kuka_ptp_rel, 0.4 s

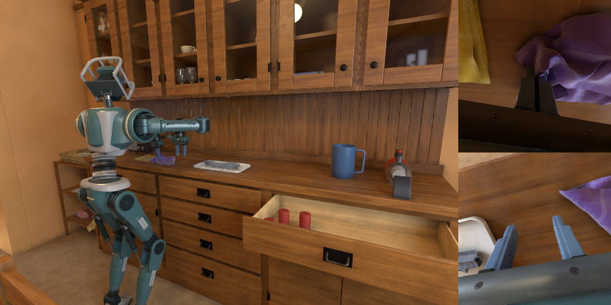R joints 86 41 -89 111 -94 90 -110, 419 -141 268, 1 0 -100, -1 100 0, 48. L joints 85 34 -95 101 84 -83 -120, 451 117 223, 0 -1 -100, -13 -99 0, 3. Torso joints 443. Base. Camera -829 -1259 599, 84 50 -20, 51 -86 -3

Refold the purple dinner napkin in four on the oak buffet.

R: PTP_REL {A1 0.06, A2 -0.03, A3 0.03, A4 -0.01, A5 0.07, A6 0.06, A7 0.02}
L: PTP_REL {A1 -0.04, A2 0.13, A3 0.09, A4 0.03, A5 -0.01, A6 -0.05, A7 -0.10}
L: GRIP(3.2)
